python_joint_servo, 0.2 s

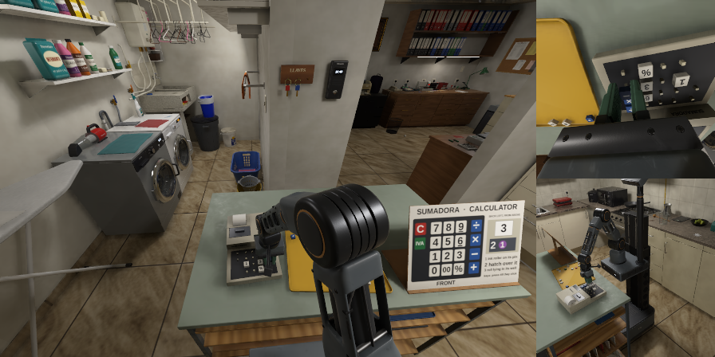R joints -18 21 121 0 38 15, 422 122 68, -1 0 -100, -6 100 0, 18. Torso joints 497. Base. Camera 28 159 702, 82 -7 -57, -9 -100 0
arm.servo_j([-0.322, 0.373, 2.107, 0.008, 0.669, 0.254])
arm.gripper.move(0.018)
torso.move(0.497)
base.move(0.000, 0.000, 0.000)

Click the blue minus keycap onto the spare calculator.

arm.servo_j([-0.323, 0.375, 2.108, 0.001, 0.666, 0.258])
arm.gripper.move(0.000)
